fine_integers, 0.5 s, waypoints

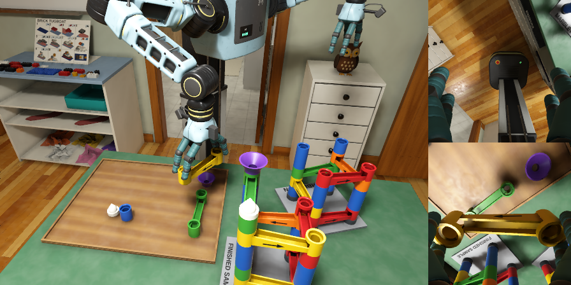R 297 -478 191, 0 -1 -100, 8 100 -1, 112, tips 19 -73 126, 19 74 126, -19 74 126, -19 -74 125. L 423 101 395, 0 0 -100, 0 -100 0, 112, tips 19 66 131, 19 -66 131, -19 -66 131, -19 66 131. Base. Camera 714 -937 661, -53 65 -55, 77 64 1
29671,-47817,19084,1326,31385,-129,11170,1886,-7296,12637,1857,7410,12572,-1857,7409,12563,-1857,-7446,12546,42308,10144,39489,-31396,-4,32,11170,1856,6610,13104,1857,-6606,13105,-1857,-6606,13105,-1857,6614,13101,0,0,0

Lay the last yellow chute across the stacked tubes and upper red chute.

39072,-38782,23084,-5546,30902,-12,11170,1809,-6935,12806,1857,6647,12910,-1857,6757,12851,-1857,-6532,12924,42232,10151,39483,-31415,1,24,11170,1856,6610,13104,1857,-6606,13105,-1857,-6606,13105,-1857,6614,13102,32,30,1
